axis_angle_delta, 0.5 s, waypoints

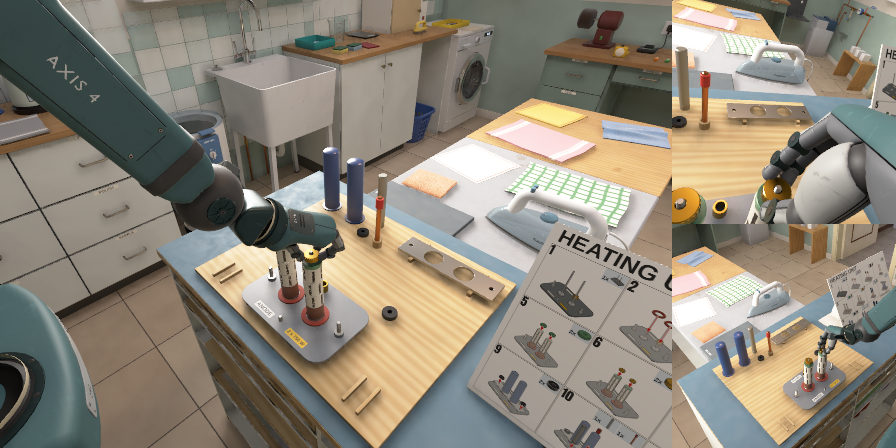R 494 -23 186, 24 33 -91, 81 -58 0, 17, tips 11 29 124, 25 58 126, 7 63 124. Base. Camera 204 -392 592, 55 58 -60, 72 -69 -2

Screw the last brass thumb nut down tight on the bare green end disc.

position: 0.0 0.1 -0.2; rotation: -0.59 0.26 0.77 29.1; gripper: 3.6; thumb: 0.3 -0.6 0.0; index: -0.2 1.6 -0.2; middle: 0.0 1.2 0.1
